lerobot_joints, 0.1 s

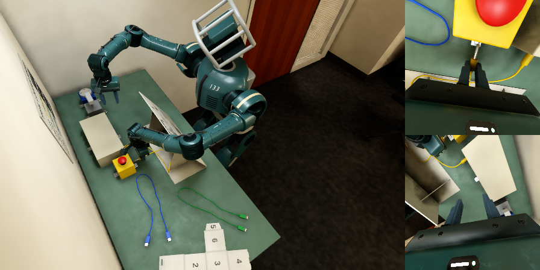R joints 114 37 -100 82 108 -97 -25, 514 -205 289, 1 1 -100, 94 -35 0, 46. L joints 92 7 -111 77 97 -70 67, 486 -7 47, 0 -1 -100, -1 -100 1, 13. Torso joints 334. Base. Camera 657 679 1089, -39 -48 -79, -83 56 6
{"right_j1.pos": 113.9, "right_j2.pos": 37.2, "right_j3.pos": -99.6, "right_j4.pos": 82.1, "right_j5.pos": 108.1, "right_j6.pos": -97.0, "right_j7.pos": -25.0, "right_grip.pos": 42, "left_j1.pos": 92.2, "left_j2.pos": 7.3, "left_j3.pos": -111.0, "left_j4.pos": 76.7, "left_j5.pos": 97.5, "left_j6.pos": -69.8, "left_j7.pos": 66.9, "left_grip.pos": 11, "t1.pos": 333.6, "forward.pos": 0.0, "left.pos": 0.0, "turn_left.pos": 0.0}

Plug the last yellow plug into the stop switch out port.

{"right_j1.pos": 113.9, "right_j2.pos": 37.2, "right_j3.pos": -99.6, "right_j4.pos": 82.1, "right_j5.pos": 108.1, "right_j6.pos": -97.0, "right_j7.pos": -25.0, "right_grip.pos": 42, "left_j1.pos": 91.9, "left_j2.pos": 7.1, "left_j3.pos": -110.9, "left_j4.pos": 75.6, "left_j5.pos": 97.5, "left_j6.pos": -69.9, "left_j7.pos": 65.6, "left_grip.pos": 0, "t1.pos": 333.6, "forward.pos": 0.0, "left.pos": 0.0, "turn_left.pos": 0.0}
